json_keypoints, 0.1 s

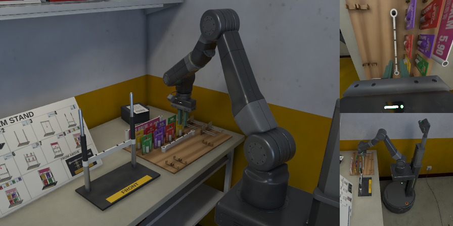R 546 -219 101, 2 0 -100, 100 2 2, 17. Base. Camera -225 886 708, 56 -73 -38, -79 -61 1
{"arm": {"points": [544.0, -218.5, 221.0, 527.6, -219.0, 100.7, 564.4, -218.4, 101.3]}, "base": [0.0, 0.0, 0.000]}

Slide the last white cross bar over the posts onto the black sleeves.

{"arm": {"points": [545.8, -223.6, 216.3, 527.3, -223.5, 96.3, 564.2, -224.1, 96.3]}, "base": [0.0, 0.1, 0.000]}
